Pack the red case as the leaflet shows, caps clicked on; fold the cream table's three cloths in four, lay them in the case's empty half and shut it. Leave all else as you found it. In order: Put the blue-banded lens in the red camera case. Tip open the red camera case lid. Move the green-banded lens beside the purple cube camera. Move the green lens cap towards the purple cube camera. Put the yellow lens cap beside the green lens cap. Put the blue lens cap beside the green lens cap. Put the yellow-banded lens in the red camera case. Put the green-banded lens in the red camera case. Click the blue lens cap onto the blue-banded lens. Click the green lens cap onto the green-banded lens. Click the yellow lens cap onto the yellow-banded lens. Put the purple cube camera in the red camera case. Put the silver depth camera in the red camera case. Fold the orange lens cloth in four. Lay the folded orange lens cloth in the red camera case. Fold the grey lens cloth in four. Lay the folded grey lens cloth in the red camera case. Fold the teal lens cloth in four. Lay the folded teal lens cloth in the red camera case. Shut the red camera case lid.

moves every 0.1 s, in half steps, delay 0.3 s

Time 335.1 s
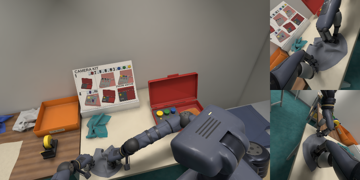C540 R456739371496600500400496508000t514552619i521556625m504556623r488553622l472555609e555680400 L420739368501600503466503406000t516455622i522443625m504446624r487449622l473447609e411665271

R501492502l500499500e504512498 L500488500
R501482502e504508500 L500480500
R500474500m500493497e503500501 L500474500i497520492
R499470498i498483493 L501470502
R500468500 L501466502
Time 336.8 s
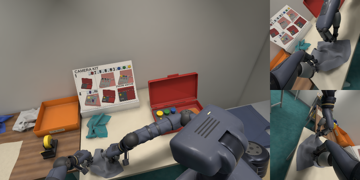C540 R456728371497600500400497508000t514549622i522555627m504553625r488551622l472553609e556678401 L419728368501600503466503406000t517453622i525442626m504447624r487450622l473448609e412662268

R506494503500502500500t500497500i500498499m500501500 L503492501
R520484512497508499500t500494501i500501499m500503500r500503500l500502500 L503478501
R536472521496516500500t500487502i501508501m499507501r500508500l500507500 L504460503500498500500
R549462528493522499500t500485502i500510501m499508501r500508500l499508500 L505446504498498501500
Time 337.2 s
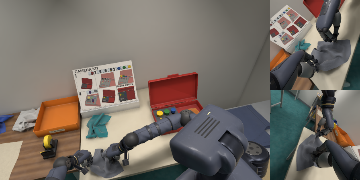C540 R456728372497600500400497508000t514548622i522553627m503552625r488551622l472553609e556678401 L419728368501600503466503406000t517453622i525442626m504447624r487451622l473449609e412662268

R555456531493524499500t501488501i500509500m501507500r500509500l499509500 L506436506498498501500
R557454535493524499500t501492501i499506499m501506500r500507500l500507500 L506436506
R557456535493524499500t501494501i499505499m501506500r500507500l501507500 L506436506500496500500
R556460533491526500500t500495501i499505500m500505500r500506500l501506500e552482520 L505436504
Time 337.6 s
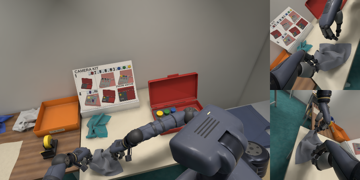C540 R464722376497600497402497521010t513535623i523561627m502560626r488558621l472560609e565676406 L420718369500600502467502406000t517453622i525442626m504447624r487451622l473449609e412660267

R552464533488528504500t500495500m500504500r500505500l501505500e555484518 L505436504497498499500
R548470534487528509500t500497500i500502500l500503500 L506434506497498499500
R543476534486526512500t501498500i500501499m501502499r500502500l500502500 L506436506498498501500
R540480533486526512500 L507438505498498501500
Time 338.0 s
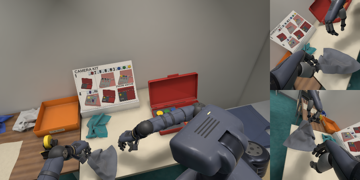C540 R476712383495599492408498539024t514527624i521567626m503566626r488567621l472569609e577673411 L421705370500600502469502405000t517453622i525442626m504447624r487451622l473449609e411658268

R538482532486528512500t501498500i500502500m500502500r500502500l500502500 L508436507498496501500
R537482530486528512500t500499500 L510436510
R537480530487528514500t500498500i500502500m500502500r500502500l500502500 L513440516500496500500
R539482531487528514500m500502500 L518442520500494500500
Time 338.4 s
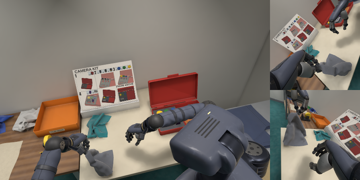C540 R485707390483597484418495558029t515525624i521568625m504569625r488569621l473571609e590675412 L422691371500600501471501404000t517453622i525442626m504447624r487451622l473449609e411657271

R539482531487528514500t500498500i500502500m500502500r500502500l500502500 L523444522498490501500
R539482531486526512500 L525444525498488501500
R539480531486526512500t500498500i500502500m500502500r500502500l500502500e551500493 L527448529500486500500e499482544
R537482530487528514500l500502500e548500492 L529452530500486500500
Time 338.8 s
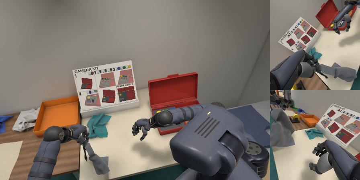C540 R492703397469593479433494574033t515523624i521571625m504571625r488572622l472573609e602678411 L425678375500600500475500403000t517453622i525442626m504447624r487451622l473449609e409656279

R536482528487528514500t500498500i500502500m500502500r500502500l500502500 L532452530500486500500
R537484528485528515500t500498500 L531454533500486500500
R535484527488528516500l500501500 L532456535500488500500
R528488523493526517500 L535458536500488500500
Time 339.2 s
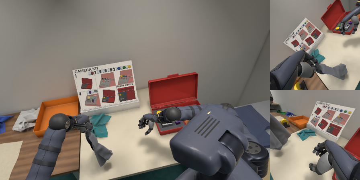C540 R500698403455587478450497587036t515521624i521573625m504573625r488574622l472575609e612678410 L431667380500600500485500401000t517453622i525442626m504447624r487451622l473449609e409652289

R524492519496526518500 L538462536500486500500
R520496516499528519500 L540466537500484500500
R519498515500528521500 L541472539500484500500
R519498515500526521500 L542478541501484502500e518474554
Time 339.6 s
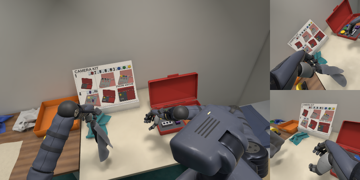C540 R506695409441579482469498595039t515520624i521574625m504574625r487575622l472577609e620681406 L439657388500600500495500400000t517453622i525442626m504447624r487451622l473449609e411648302

R520498516499526519500 L543484543501484502500e520470550
R519496515499528519500 L544486544500484500500e524472553
R518496513498528522500 L547490545502484499500e526480557
R517498514498528522500 L547494545502482499500
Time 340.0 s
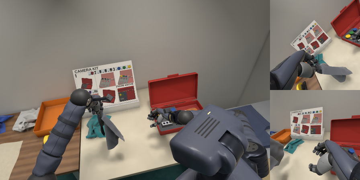C540 R510694413428569495489496599039t515519624i521574625m504574625r487575622l472577609e625687403 L448652397500600500507500400000t517453622i525442626m504447624r487451622l473449609e415642314

R517498516500528521500 L546496543500482500500
R517498516499528519500e499524489 L546494543500484500500
R516498512500524516500 L547494545500484500500
R509498509500518513500 L547494545501484502500
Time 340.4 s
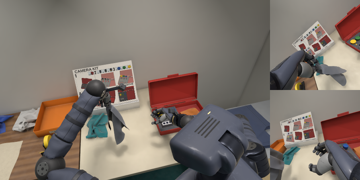C540 R514693417418557510511497599039t515519624i521574625m504574625r488575622l472577609e626693399 L457650407500600500520500402000t517453622i526442626m504447624r487451622l473449609e421638326

R506498506500510509500 L546496543501484502500
R504500503 L546496543500484500500
L540494540502486499500
L529496530500490500500
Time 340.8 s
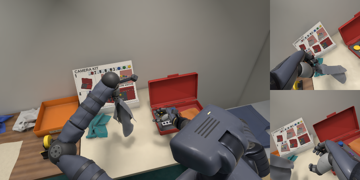C540 R516692420415547523526500596039t515519624i521574625m504574625r488575622l472577609e625696397 L467649416500600500532500405000t517453622i526443626m504447624r487451622l473449609e430634338

L517498516500494500500
hold
hold
hold
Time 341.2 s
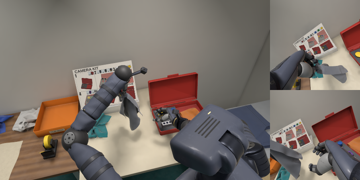C540 R517692420415547524527500596039t515519624i521574625m504574625r488575622l472577609e625696397 L475648423500600500540500408000t517453622i526443626m504447624r487451622l473449609e436632344

hold
hold
hold
L500500500
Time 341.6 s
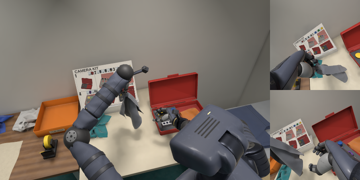C540 R517692420415547524527500596039t515519624i521574625m504574625r488575622l472577609e625696397 L475648424500600500541500409000t517453622i526443626m504447624r487451622l473449609e437632345

hold
hold
hold
hold
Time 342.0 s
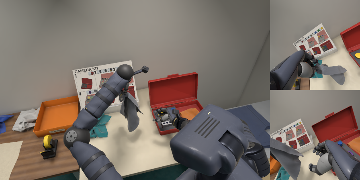C540 R517692420415547524527500596039t515519624i521574625m504574625r488575622l472577609e625696397 L475648424500600500541500409000t517453622i526443626m504447624r487451622l473449609e437632345

hold
hold
hold
hold
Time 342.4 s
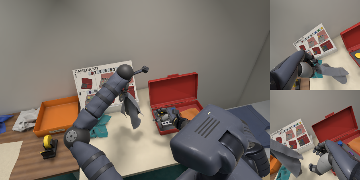C540 R517692420415547524527500596039t515519624i521574625m504574625r488575622l472577609e625696397 L475648424500600500541500409000t517453622i526443626m504447624r487451622l473449609e437632345

hold
hold
hold
hold
